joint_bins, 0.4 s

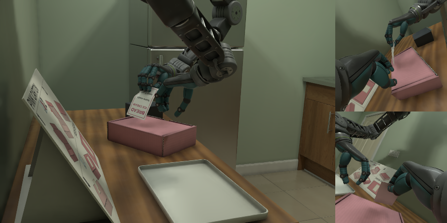R joints -20 37 -59 97 -31 33 35, 86 46 177, 1 76 -65, 23 63 74, 0, tips 13 42 123, 18 51 125, 4 54 124, -12 55 120. L joints -33 42 -83 101 91 76 -64, -25 120 136, 29 -4 -96, -95 14 -29, 25, tips 15 -27 124, 21 -67 125, 4 -67 125, -12 -68 121. Torso joints 636. Base. Camera -417 1053 365, 39 -89 -23, -91 -40 2

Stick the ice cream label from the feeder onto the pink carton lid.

131 117 131 99 137 153 127 0 128 128 128 127 127 128 128 128 128 128 128 128 133 129 133 134 138 119 122 66 128 128 128 128 128 128 128 128 128 128 128 128 128 128 128 128
